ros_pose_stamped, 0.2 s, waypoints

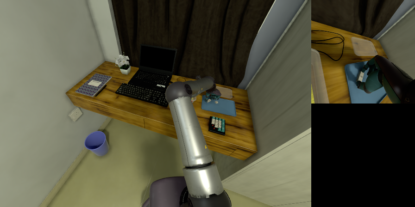R 688 -234 21, 0 0 -100, 49 -87 0, 17, tips 15 23 124, 15 67 125, 7 44 74, -10 40 66, -22 40 59. Base. Camera 23 154 693, 68 1 -74, 1 -100 0
pose: {position: {x: 0.6881, y: -0.2339, z: 0.0209}, orientation: {x: -0.967, y: -0.254, z: -0.001, w: 0.000}}
gripper: {position: 0.0175}
thumb: {thumb_x: 0.0153, thumb_y: 0.0229, thumb_z: 0.1244}
index: {index_x: 0.0154, index_y: 0.0673, index_z: 0.1252}
middle: {middle_x: 0.0065, middle_y: 0.0435, middle_z: 0.0738}
ring: {ring_x: -0.0103, ring_y: 0.0400, ring_z: 0.0655}
little: {little_x: -0.0216, little_y: 0.0396, little_z: 0.0589}
base: {forward: 0.0000, left: 0.0000, turn_left: 0.000}

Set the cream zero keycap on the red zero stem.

pose: {position: {x: 0.6880, y: -0.2336, z: 0.0291}, orientation: {x: -0.967, y: -0.254, z: -0.001, w: 0.001}}
gripper: {position: 0.0025}
thumb: {thumb_x: 0.0153, thumb_y: 0.0299, thumb_z: 0.1234}
index: {index_x: 0.0158, index_y: 0.0621, index_z: 0.1238}
middle: {middle_x: 0.0065, middle_y: 0.0434, middle_z: 0.0713}
ring: {ring_x: -0.0103, ring_y: 0.0398, ring_z: 0.0629}
little: {little_x: -0.0206, little_y: 0.0396, little_z: 0.0559}
base: {forward: 0.0001, left: 0.0000, turn_left: 0.000}
